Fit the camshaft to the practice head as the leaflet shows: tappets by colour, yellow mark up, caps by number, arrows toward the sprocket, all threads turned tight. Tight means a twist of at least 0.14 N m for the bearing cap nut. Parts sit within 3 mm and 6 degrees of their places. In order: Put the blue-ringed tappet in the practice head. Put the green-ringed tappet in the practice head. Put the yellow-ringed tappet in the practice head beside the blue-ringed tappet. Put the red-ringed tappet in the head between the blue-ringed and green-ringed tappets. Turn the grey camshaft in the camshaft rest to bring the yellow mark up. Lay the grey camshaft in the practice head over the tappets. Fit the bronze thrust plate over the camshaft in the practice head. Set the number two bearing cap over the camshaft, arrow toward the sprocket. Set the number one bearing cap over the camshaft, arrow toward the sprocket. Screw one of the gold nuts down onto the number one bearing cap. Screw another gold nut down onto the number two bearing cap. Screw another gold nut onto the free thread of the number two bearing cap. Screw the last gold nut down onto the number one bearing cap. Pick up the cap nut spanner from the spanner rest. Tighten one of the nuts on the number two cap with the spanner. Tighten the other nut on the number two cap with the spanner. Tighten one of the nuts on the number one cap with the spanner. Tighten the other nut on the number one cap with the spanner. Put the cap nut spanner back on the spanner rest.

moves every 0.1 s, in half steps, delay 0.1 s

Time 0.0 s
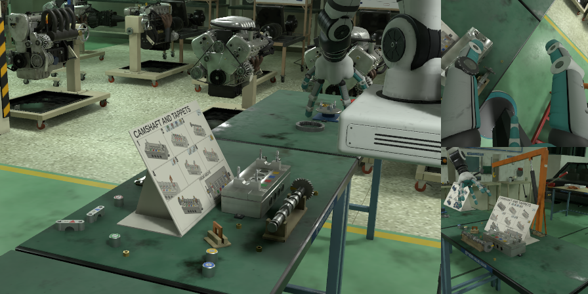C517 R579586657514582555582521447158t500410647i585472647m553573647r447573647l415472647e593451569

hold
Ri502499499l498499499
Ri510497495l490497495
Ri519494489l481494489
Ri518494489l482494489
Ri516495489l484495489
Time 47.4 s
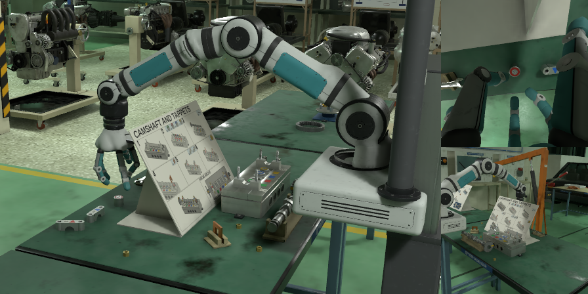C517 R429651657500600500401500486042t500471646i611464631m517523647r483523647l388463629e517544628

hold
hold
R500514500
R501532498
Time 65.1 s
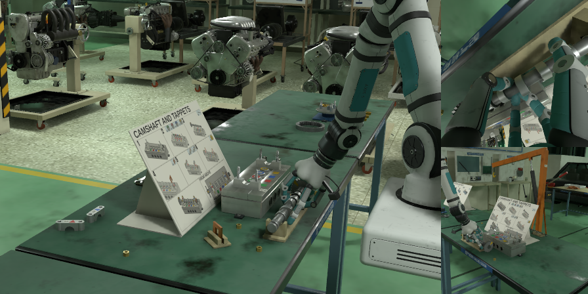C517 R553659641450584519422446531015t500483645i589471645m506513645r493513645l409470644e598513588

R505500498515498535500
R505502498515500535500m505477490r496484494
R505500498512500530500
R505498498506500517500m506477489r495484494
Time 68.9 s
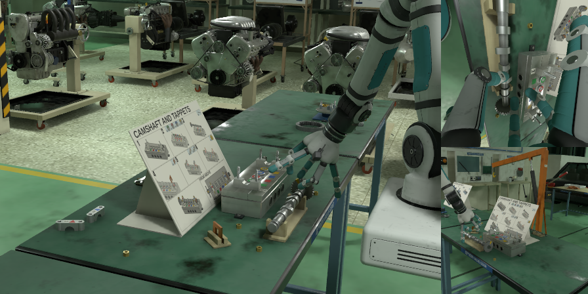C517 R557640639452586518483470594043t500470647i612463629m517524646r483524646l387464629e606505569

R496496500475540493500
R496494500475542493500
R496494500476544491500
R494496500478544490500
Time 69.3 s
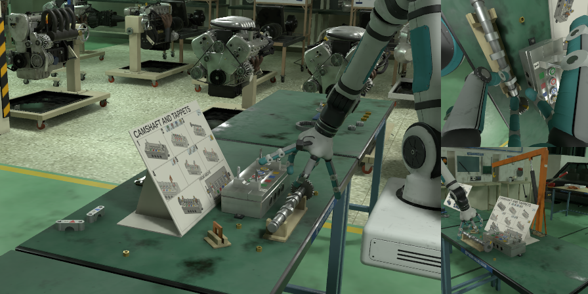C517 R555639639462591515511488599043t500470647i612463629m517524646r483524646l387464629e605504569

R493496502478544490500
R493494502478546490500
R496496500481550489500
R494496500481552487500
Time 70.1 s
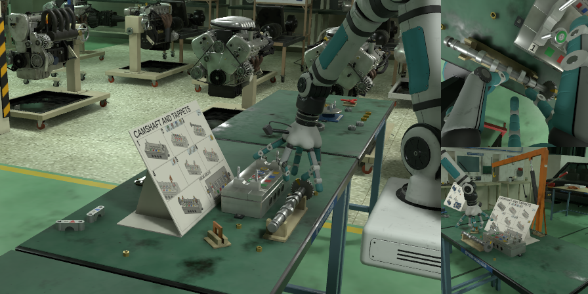C517 R553638640487599505575506566043t500470647i612464630m517524646r483524646l387464629e599506572

R490494503487568478500
R490494503492572476500
R490494503495574473500
R491506501498576471500
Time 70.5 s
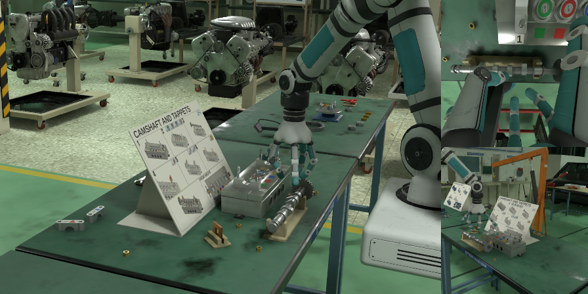C517 R551637640505600498598496522043t500470647i612464630m517524646r483524646l387464629e593509576

R491526501500576470500
R493542502503558475500
R496554500503532486500
R501542498502514494500
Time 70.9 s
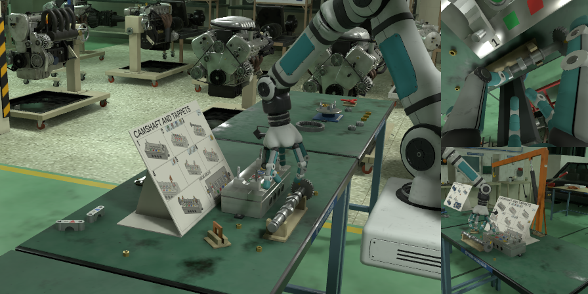C517 R550641640523597491593476471043t500470647i612464630m517524646r483524646l387464629e584516584

R501518498
R501502498
hold
hold
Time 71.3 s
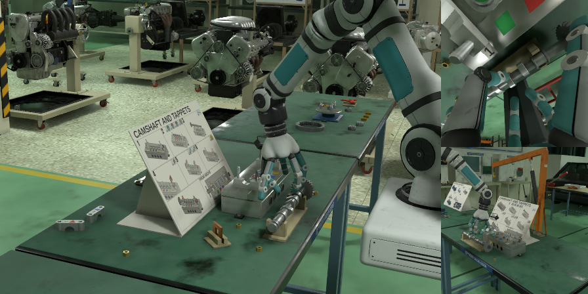C517 R550647640525596490590474465043t500470647i612464630m517524646r483524646l387464629e581518587

R504510500
R510526497
R512538496
R510538495
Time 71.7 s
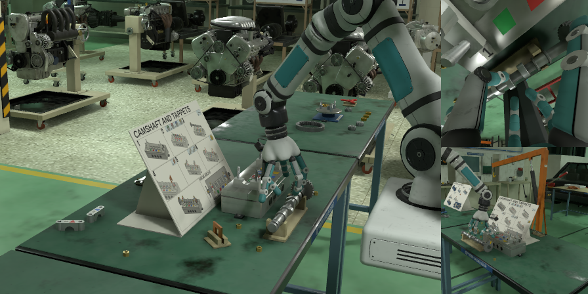C517 R550650640525596490590474465043t500470647i612464630m517524646r483524646l387464629e581519588

R510534495
R510530495
R510522497
hold
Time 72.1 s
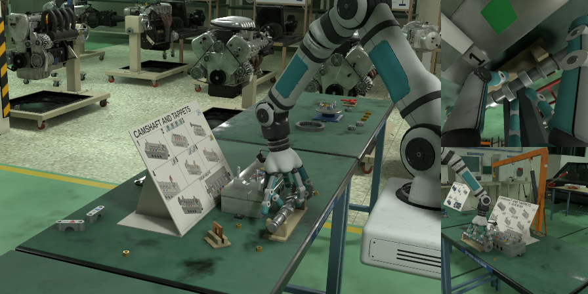C517 R552658639525596490590474466042t500471647i612464630m517524646r483524646l387464629e579522591

hold
R498504499
Rt500499500
Rt500503500m498497500r502497500
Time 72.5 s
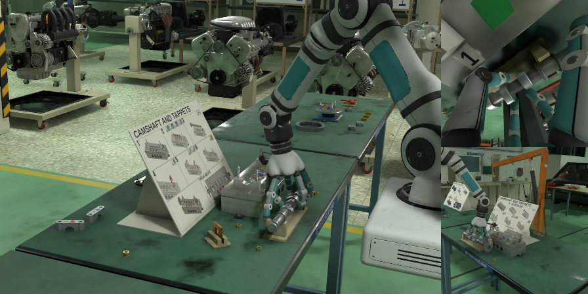C517 R553659639523597491590475465042t500472646i612464630m517524646r483524646l387464629e580522591

Rt500504500m497496500
Rt500504500r502497500
Rt500504500m497496500r502496500
Rt500504500m497496500r502496500
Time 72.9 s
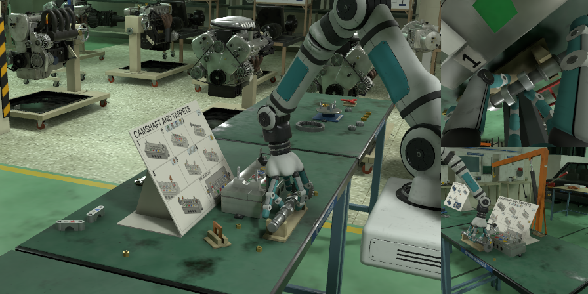C517 R553659639524597491590474465034t500477646i612464630m515520647r485521646l387464629e579522591

Rt500504500m497496500r503496500
Rt500499500m497496500r500501500
Rm497496500
Rm497496500
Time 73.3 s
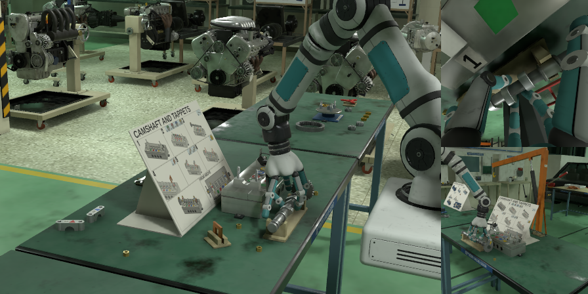C517 R552659639524597491590474466028t500479647i612464630m512516647r486520647l387464629e579522591

Rm497495500
Rt500506498m497496497r503495498l501500501
Rt500513494i495502504m493491493r507490495l504501504
Rt500512494i494502505m494492493l506502505
Rt500511494i494502505m495491494r506492495l506502505
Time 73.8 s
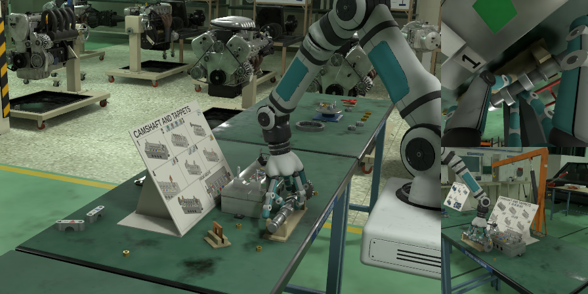C517 R553659639524596490590474465022t500480646i611464630m509513646r487518646l388464630e579523591

R501488498t500512493i494502505m495490493r506490494l506502505
R501474498t500514492i494502505m493488492r506488493l506502505
R500454500t500517489i494502504m493487491r506487493l506502504
R500436500t500522486i494502504m495487492r505487493l506502504
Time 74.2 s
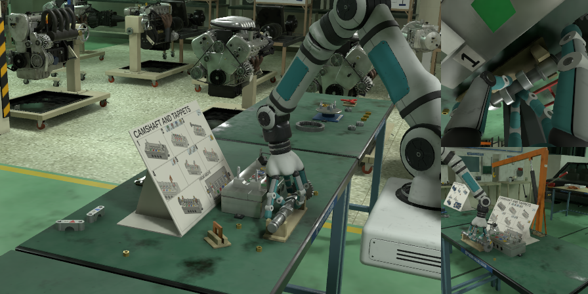C517 R553658639525596490590474465019t500480646i604466637m506511644r491516644l395466636e579522591

R500428500501494503500i493502504m495491493r507487491l506502504
R499422504500486506500t500509495i493502504m494493495r507491494l507502504
R499430508501476509500t500486508i505498496m507510507r495509506l495498497
R500462506502480507500t500490508i517494487m504507507r497507506l484495488
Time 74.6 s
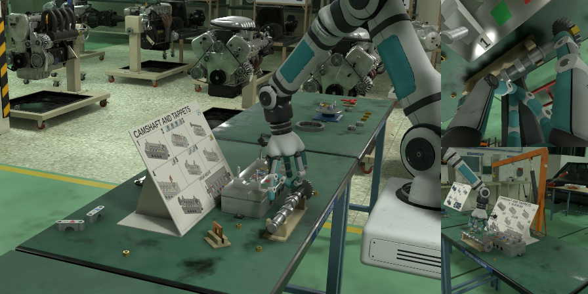C517 R552643640523597492592476470000t500493639i596469642m503503639r492508640l403469641e585515584

Rt500495506m503505506r499504505
Rt500503502r501499502
Rt500506500i504499497m498497500r503497500
R503498499t500506500m497496500r504495500
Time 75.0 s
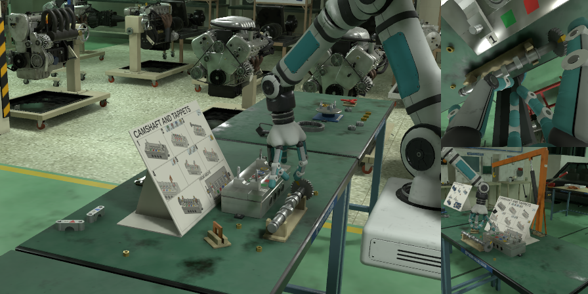C517 R552638641520598495595479478013t500485647i612463630m507510647r490514647l389464631e587513581

R503500499501502503500t500497500m502504500r500500499
R504512500504510512500t500492500m505508500r497504500
R507524498508518520500t500488500m508511501r495507500
R507530498508518520500t500489500m508510500r494509500
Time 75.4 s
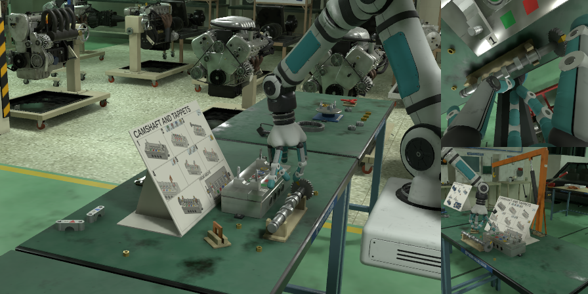C517 R552640641517599495595483475012t500485647i613463629m508511646r491512646l388464630e588513581

R505530498505514517500t500489500m507510500r493510500
R503520499503508510500r495507500
hold
hold
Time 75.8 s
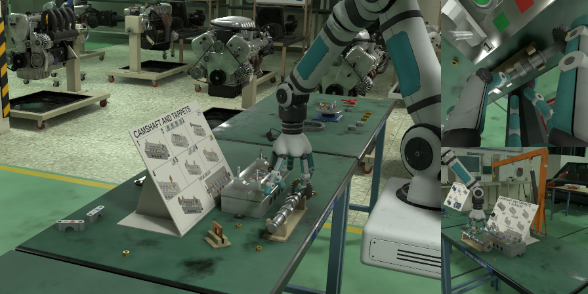C517 R552646641505600498593495464039t500472647i613463629m516522646r484522646l388464630e590512581

hold
R503518499
R503536497
R505542498
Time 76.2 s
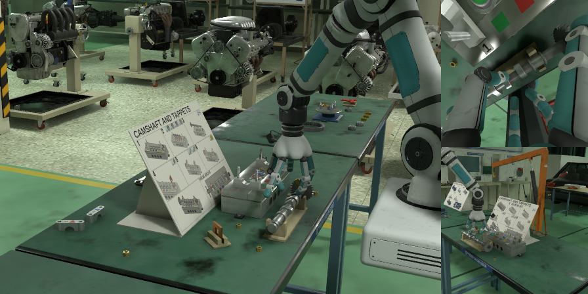C517 R553649641505600498593495464043t500471647i613463629m517524647r483524647l388464630e590513582

R505538498
R504534500
R503530499
R503518499
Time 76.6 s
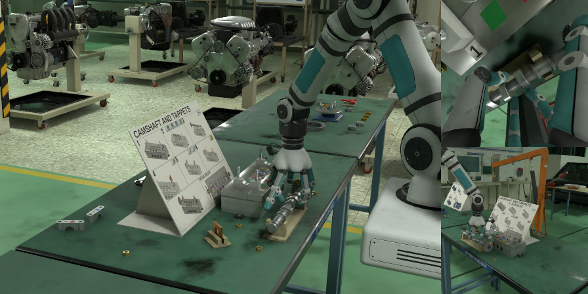C517 R553657641505600498593495464043t500471647i613463629m517524647r483524647l388464630e587516587

hold
hold
hold
Rt500502500m499498500r501499500
Rt500505500m497496500r503496500
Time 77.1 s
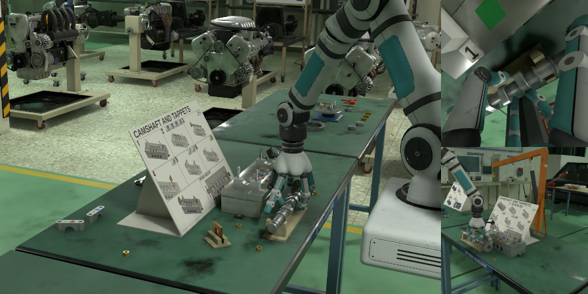C517 R553658640505600498593495464043t500471647i613463629m517524647r483524647l388464630e586517588

Rt500508500m495493500r505493500
Rt500510500m494491500r506491500
Rt500511500m493491500r507490500
Rt500511500m500500499r500500499
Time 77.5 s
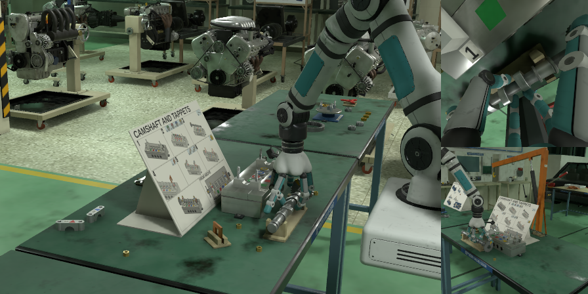C517 R553658640505600498593495464029t500479647i613463629m513519647r486519647l388464630e586517588

Rt500508494i498501501m496493495r505492494l501500501
Rt500517487i496501504m494486490r510484488l504501503
R503500499501500503500t500523482i494502505m490481488r514477484l507502506
R503498497505500515500t500522484i494502505m494486491r512478485
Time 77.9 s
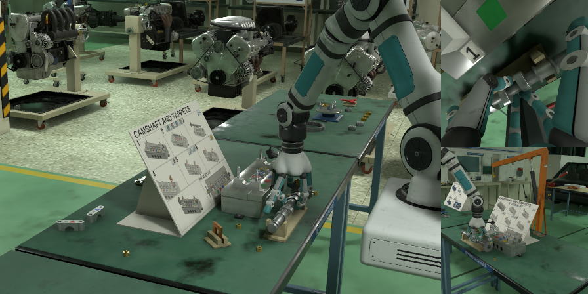C517 R553659640505600498593495464021t500482646i611464631m508514644r489518647l389464631e586517588

R504496495509500527500t500523485i494502505m494485492r504483492l506502505
R506496496512500532500i494502505m494485492r502485493l506502505
R505496498513500533500t500522485i494502504m495486493r500485494l506502505
R505496498511500528500t500523484i494502504m495485492r501484492l506502504
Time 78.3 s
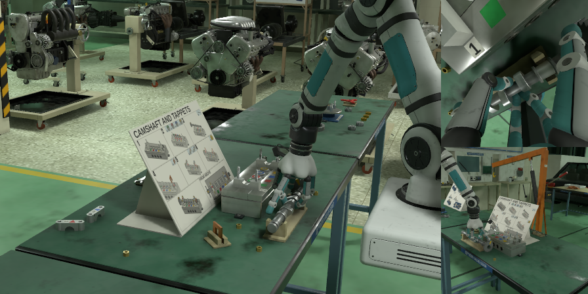C517 R553659640489599504593512465015t500483646i604466637m507513644r495513644l396466637e591514586

R505496498509500522500i494502504m496485492l502501502
R505498498509500522500t500524484i493502504r500483492l501500501
R505498498509500522500m497484492l502501501
R505496498508500520500r499483492l501500500
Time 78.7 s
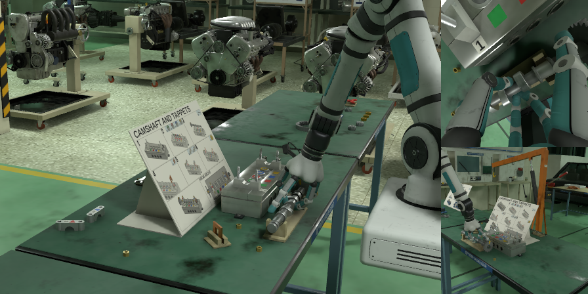C517 R553659640471595511589531466015t500483646i597469642m507513644r494513644l400468640e595513585

R505498498508500520500t500524483i496501502l499500499
R503498497507500522500m498484492r498483492
R505498498509500527500
R505498498512500532500i498501501m499484492r497483493
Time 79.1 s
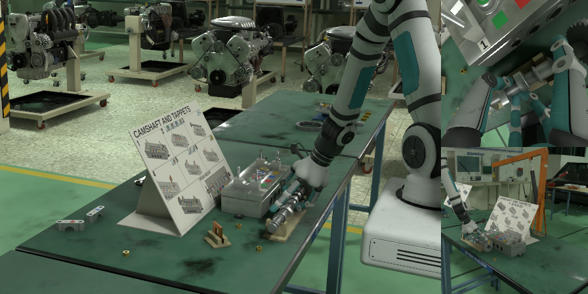C517 R553659640457589516583546468015t500482646i591470644m507513644r494513644l405469643e598513587

R505500498513500535500
R505500498513500533500
R504498500509500522500m501484492r496482493
R503496499t500526482r495482493
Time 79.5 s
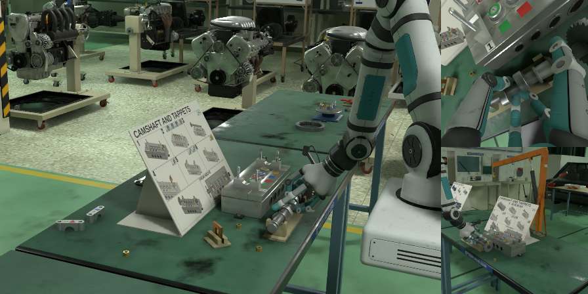C517 R554659640438575523571566474015t500482646i590471645m507513644r494513644l405469643e601516593

hold
Rm502483493r494482493
Rt500521486m500488494r497486494l496498497
R501494498502500501500t500508495m500495498r499495498l499499499
Rt500499500m500500499r499500500l499500500
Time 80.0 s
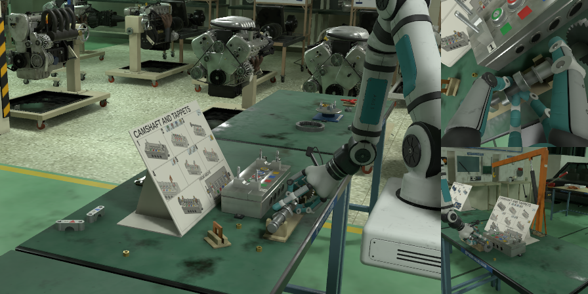C517 R554659640436573524568569474015t500482646i590471645m507513644r494513644l405469643e602517595

Rm501500500r499500500l499500500
R501496498499500502500t500499500r499500500
Rt500499500m501499500
R503496499t500497500i504499498m503501500r496501500l496499497
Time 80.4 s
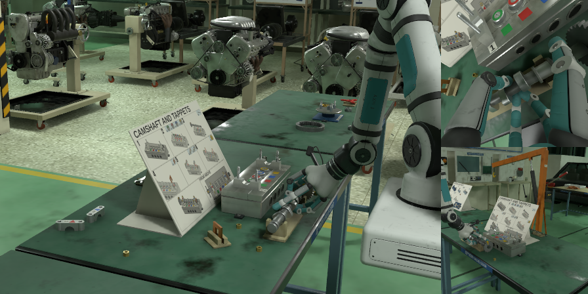C517 R554659640435572525568569475020t500481646i590471645m507516645r494516645l405469643e602517595

R515484495t500493500i510497495m507505500r492505500l493498495
R526470488499500497500t500492501i513496492m511509501r488509501l491497494
R522464487495500485500t500493500i513496492m512509501r487509501l486495490
R510468489489500472500t500496500i510497492m505505501r493505501l489496492
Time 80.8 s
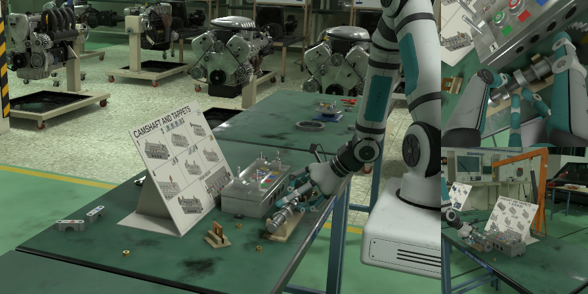C517 R556656639436572524568569475033t500474646i598468641m513520645r487520645l404469642e604514591

R500478494488500470500i510497492m501501501r499501501l489496491
R494488500489500472500r502499501
R493494502490500475500i505498496l496499496
R493494502491500478500l497499497
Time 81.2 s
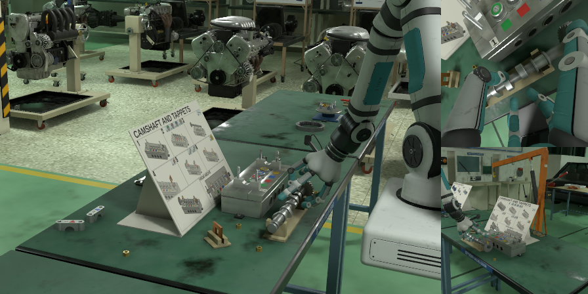C517 R558652637451585518580552470045t500470646i611464631m518524646r481525646l391464632e603509580

R491494501491500478500m499500500l497499497
R489496500491500478500i501500499l497499498
R491496501491500478500l496499496
R491498501492500476500
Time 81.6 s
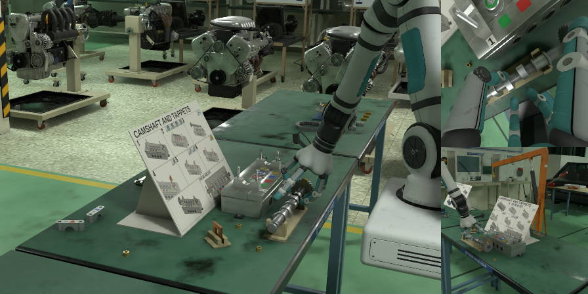C517 R556651638466593512587536468044t500470646i612464630m517524647r482524647l390464632e600508578

R489500500490500475500i502499498l498499498
R490504503492500476500
R492518504493502478500
R493530502494502483500i500500499
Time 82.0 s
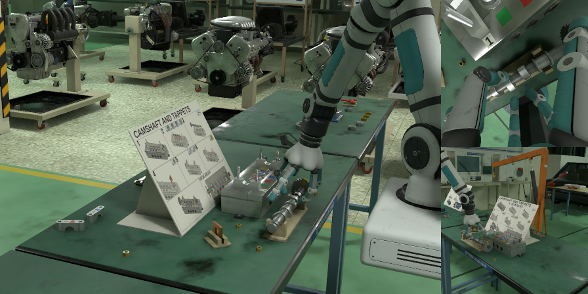C517 R554651638483598506592518466043t500470646i612464630m517524646r482524647l387463629e596510579

R493536502
R496532500i500500499
R498518499i502499498
R501504498i502499498
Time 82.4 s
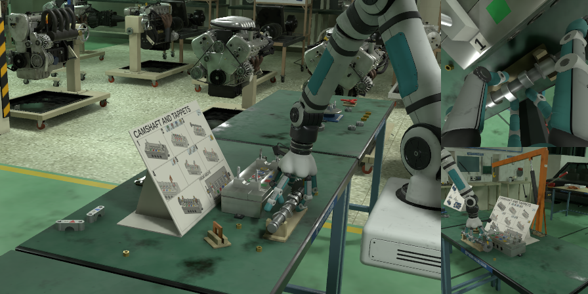C517 R553658639491600504593510465044t500470646i609464632m517524646r483524647l387463629e590514585

hold
R503498499i504499496
Rt500502500i503499497m499498500r502498500
Rt500504500m497496500r503496500
Ri503499497r503496500
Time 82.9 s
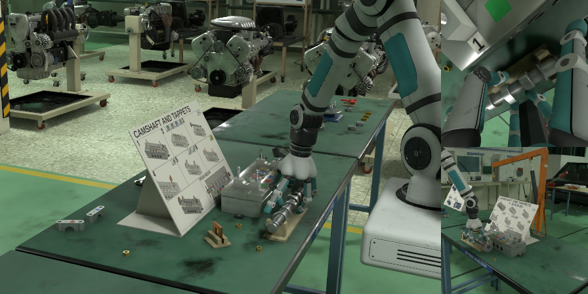C517 R553659639491599504593510465043t500471646i610464632m517524647r483524647l387463629e590514585

Rt500504500m497496500r503495500
Rt500504500m497496500r503495500
Rt500504500m497496500r500499499
Rt500504500m497496500r500500499
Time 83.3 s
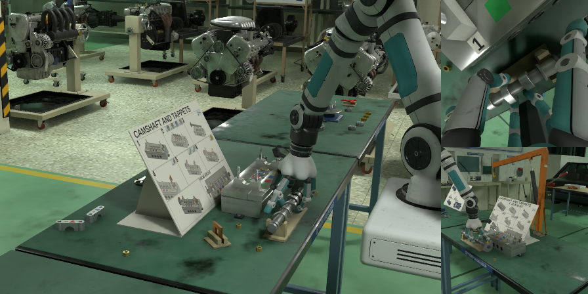C517 R553659638491599504593510465032t500476646i610464632m514519647r486520648l387463629e590514585

Rt500499500m497496500
Rm497496500
Rm497495500
Rm497495500
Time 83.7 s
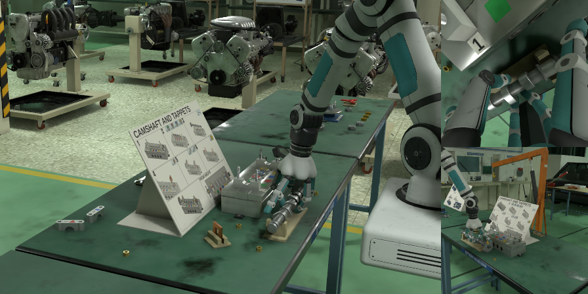C517 R553659639491599504593510465029t500476647i610464632m511515647r485521647l387463629e590514585

Rt500506497m497495496r503494497l501501501
Rt500516492i500501500m492489491r509487493l505502504
Rt500523486i497501503m488483485r513482488l506502505
Rt500521487i494502505m488482486r513482488l506502505
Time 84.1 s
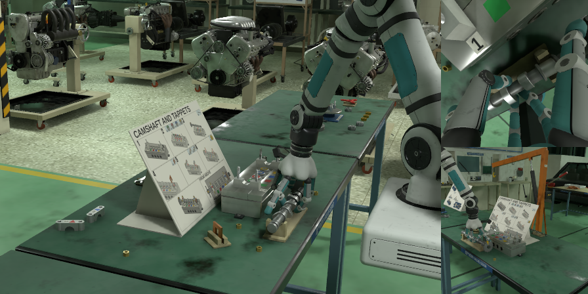C517 R553659639491599504593510465021t500481644i609465633m507512645r488518646l390464632e590514585

Rt500519488i494502504m490483488r510483489l506502505
Rt500514492i494502504m494487492r505487493l506502505
Rt500516491i494502504m494486491r505486492l506502504
Rt500518489i493502504m493484489r506484491l506502504
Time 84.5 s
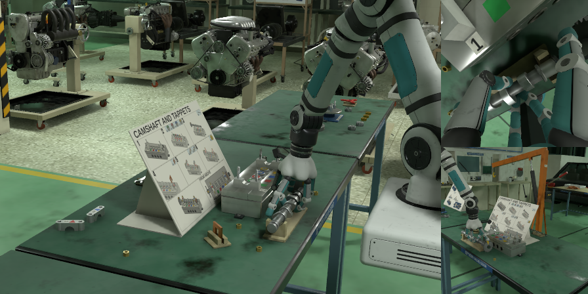C517 R553660639491599504593510465019t500481644i601467639m506512645r490518645l397467637e590514586

Rt500520488i493502504m492482489r507483490l506502504
Ri494502503l507502504
R501490498i495502503m493482489l507502504
R501478498i495502502m493482488r506482490l506502504
